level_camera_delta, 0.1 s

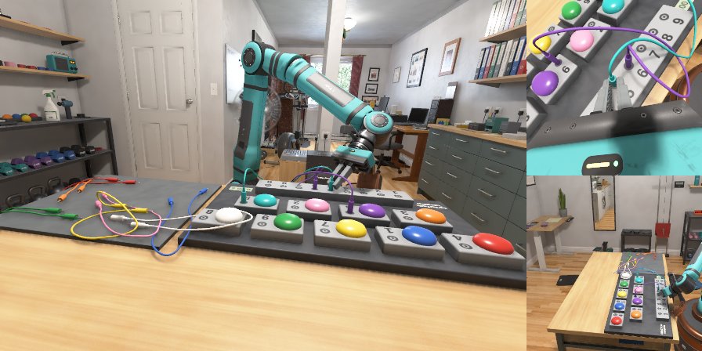R 209 224 684, -61 66 -44, -58 0 81, 11. Base. Camera 289, 1 29 96, 100 -3 0

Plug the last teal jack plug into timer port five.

R500500501500500501514 B500500500
